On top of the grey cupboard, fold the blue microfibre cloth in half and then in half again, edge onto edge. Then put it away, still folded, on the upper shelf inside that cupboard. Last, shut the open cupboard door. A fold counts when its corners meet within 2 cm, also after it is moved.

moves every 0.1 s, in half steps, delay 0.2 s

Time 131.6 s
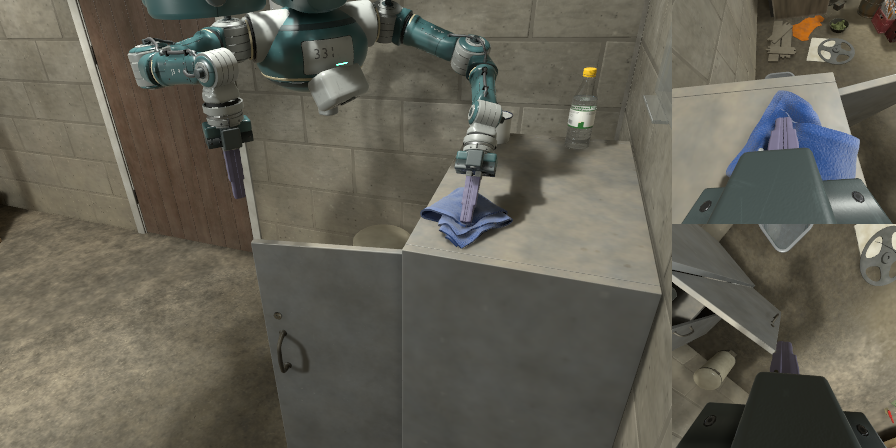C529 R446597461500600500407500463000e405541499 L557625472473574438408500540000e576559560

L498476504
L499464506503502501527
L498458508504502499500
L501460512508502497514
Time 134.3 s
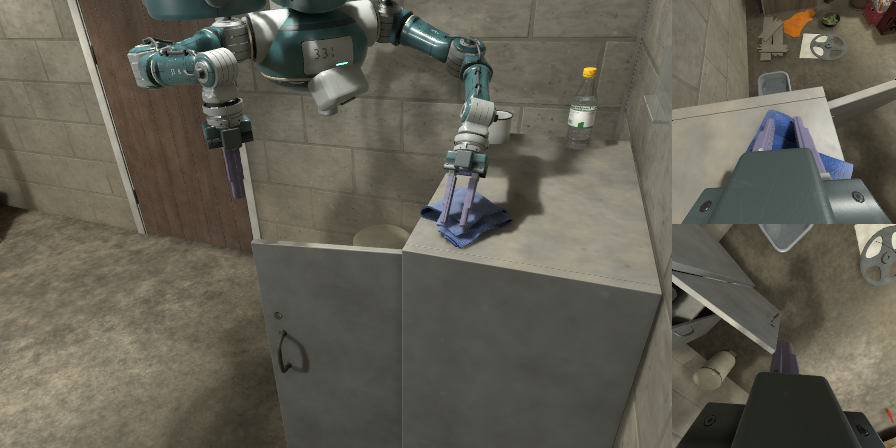C529 R445597461500600500407500463000e405541499 L549624466471577443411500546028e571559553

L500496500
L501498502
L500504500
L500506500
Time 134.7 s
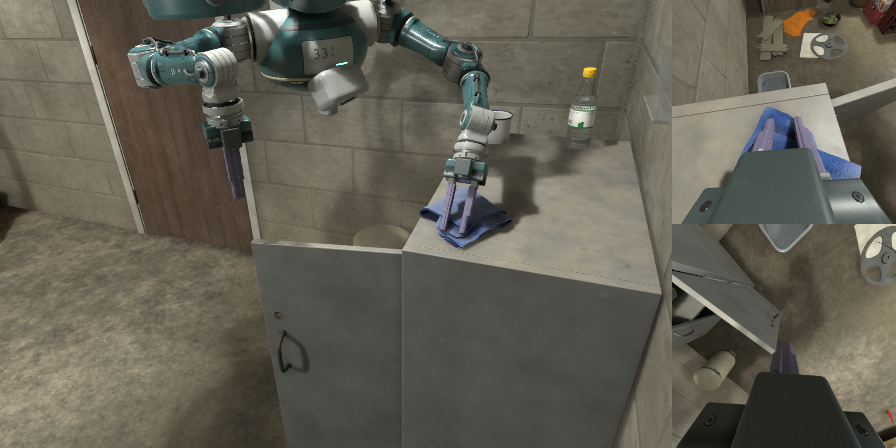C529 R445597461500600500407500463000e405541499 L549627466471577443411500546028e569561552

hold
hold
L500504500
hold
L498504501501500502490
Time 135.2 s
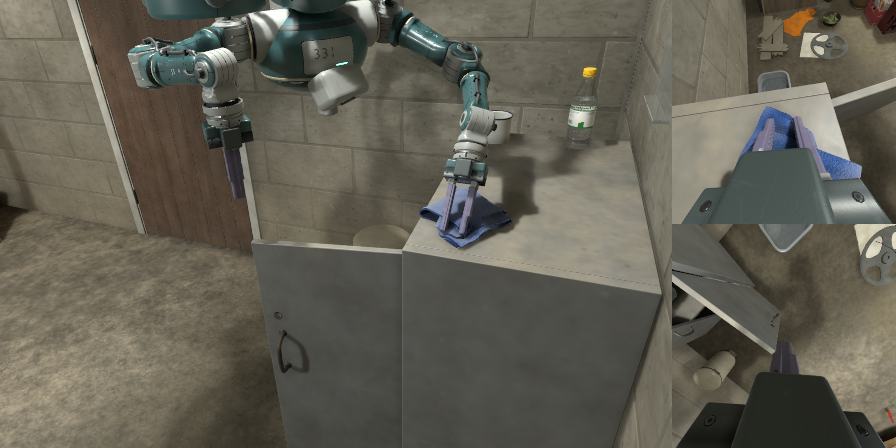C529 R445597461500600500407500463000e405541499 L549627466471577443411500546028e569562552

L498504501501500502490
L498506501500500500490
L498506501500500500490
L499504503500500500491
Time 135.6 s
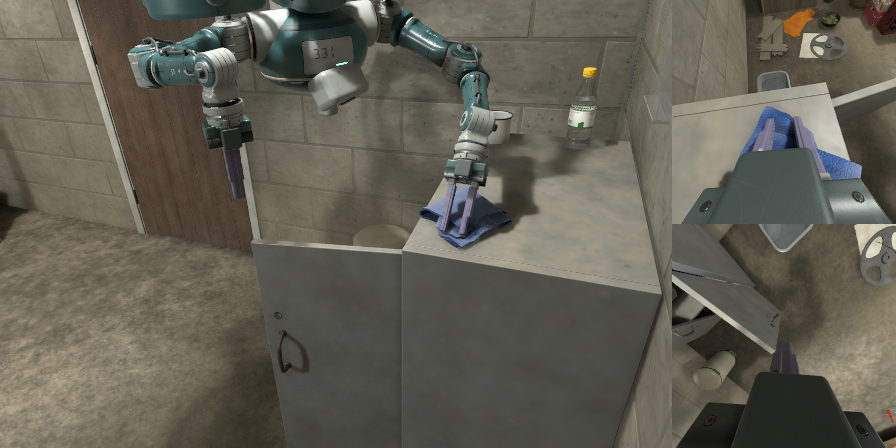C529 R446597461500600500407500463000e405541499 L549627466470577443411500546024e569562552

L499504503500500500491
L499506503502500499491
L499506503502500499494
L499506503503500501494
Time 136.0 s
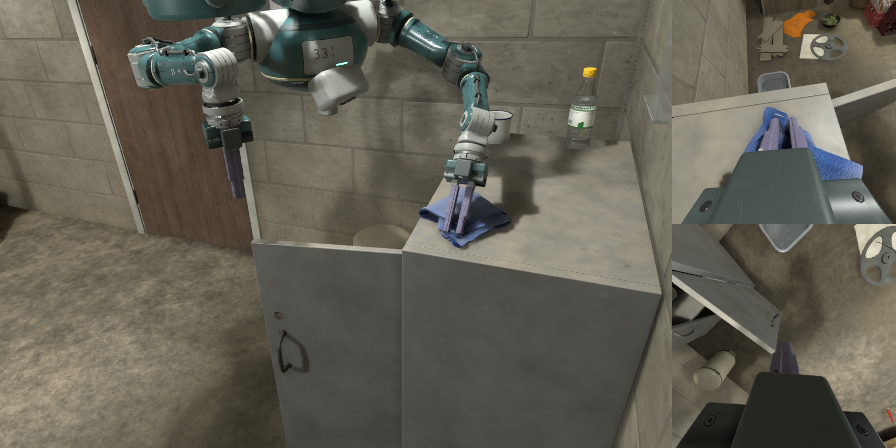C529 R446597461500600500407500463000e405541499 L549627466470576442411500546011e569562552

L499506503501500502494
hold
L499506503502500499495
hold
